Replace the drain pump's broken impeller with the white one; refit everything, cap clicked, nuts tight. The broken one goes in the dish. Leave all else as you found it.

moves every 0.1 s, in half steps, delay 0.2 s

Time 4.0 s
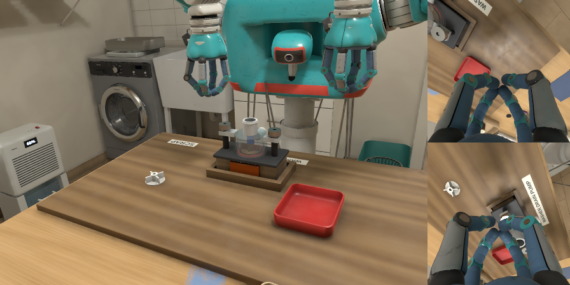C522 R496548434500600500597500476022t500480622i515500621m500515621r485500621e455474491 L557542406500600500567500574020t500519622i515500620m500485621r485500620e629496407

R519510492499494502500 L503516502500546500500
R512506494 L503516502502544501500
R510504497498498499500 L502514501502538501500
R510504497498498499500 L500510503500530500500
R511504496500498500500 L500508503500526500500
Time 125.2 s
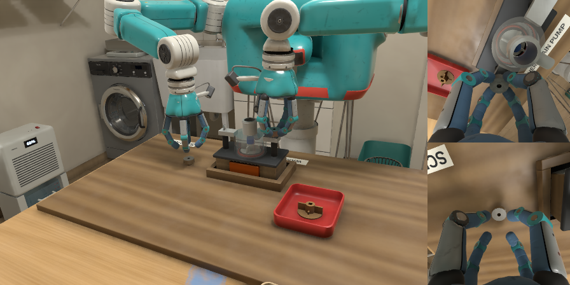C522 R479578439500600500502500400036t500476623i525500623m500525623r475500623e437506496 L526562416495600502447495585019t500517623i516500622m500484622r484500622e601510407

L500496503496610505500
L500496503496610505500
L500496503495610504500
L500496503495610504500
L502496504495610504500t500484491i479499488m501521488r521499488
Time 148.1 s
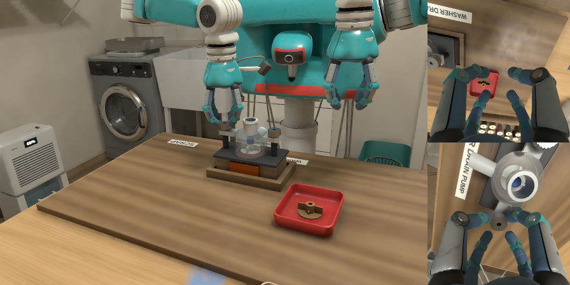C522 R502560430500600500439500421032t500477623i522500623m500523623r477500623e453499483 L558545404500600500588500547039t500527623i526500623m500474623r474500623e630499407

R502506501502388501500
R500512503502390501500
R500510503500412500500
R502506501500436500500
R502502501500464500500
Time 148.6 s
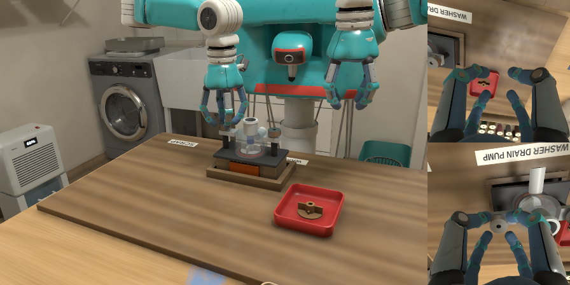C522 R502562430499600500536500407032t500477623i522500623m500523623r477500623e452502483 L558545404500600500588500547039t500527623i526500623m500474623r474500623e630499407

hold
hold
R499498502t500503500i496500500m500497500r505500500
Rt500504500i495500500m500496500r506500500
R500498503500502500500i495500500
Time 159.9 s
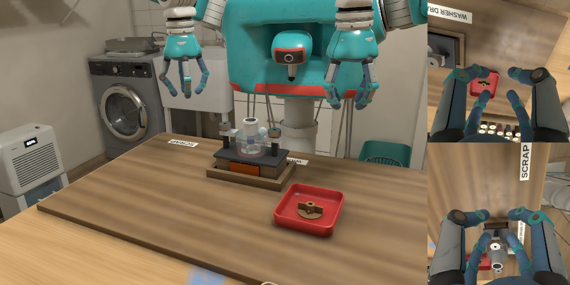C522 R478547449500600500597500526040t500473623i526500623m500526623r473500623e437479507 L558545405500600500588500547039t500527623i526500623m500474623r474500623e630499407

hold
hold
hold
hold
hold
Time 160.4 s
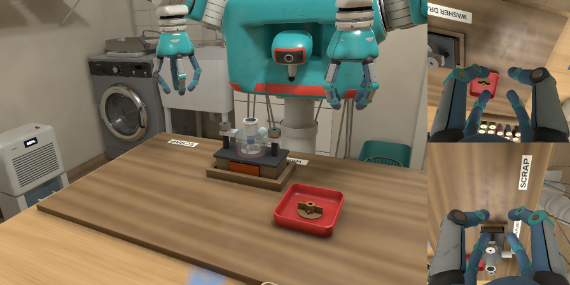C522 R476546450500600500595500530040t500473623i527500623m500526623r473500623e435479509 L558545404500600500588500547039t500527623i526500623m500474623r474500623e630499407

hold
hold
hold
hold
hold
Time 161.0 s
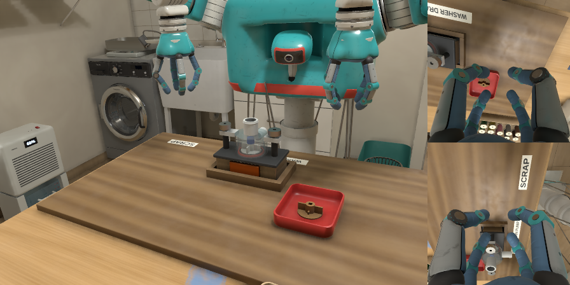C522 R476546450500600500595500530040t500473623i527500623m500526623r473500623e435479509 L558545404500600500588500547039t500527623i526500623m500474623r474500623e630499407

done
